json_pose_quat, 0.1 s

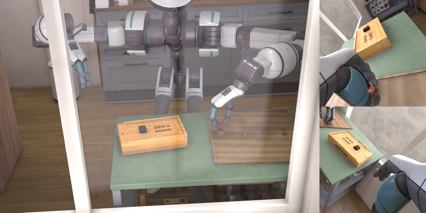R 601 -350 206, -1 0 -100, 82 57 -1, 119, tips 21 -14 152, 30 130 154, 6 130 155. L 675 271 52, 0 0 -100, -49 87 0, 18, tips 22 -37 153, 30 -75 155, 6 -77 155. Camera 2318 293 1002, -87 -15 -47, -15 99 -4
{"right": {"position": [0.601, -0.350, 0.206], "rotation": [0.004, -0.461, -0.887, 0.001], "gripper": 0.119, "thumb": [0.021, -0.014, 0.152], "index": [0.030, 0.130, 0.154], "middle": [0.006, 0.130, 0.155]}, "left": {"position": [0.675, 0.271, 0.052], "rotation": [0.001, -0.256, 0.967, 0.000], "gripper": 0.018, "thumb": [0.022, -0.037, 0.153], "index": [0.030, -0.075, 0.155], "middle": [0.006, -0.077, 0.155]}}

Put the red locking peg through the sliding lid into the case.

{"left": {"gripper": 0.009, "thumb": [0.022, -0.041, 0.153], "index": [0.030, -0.068, 0.155], "middle": [0.006, -0.072, 0.155]}}
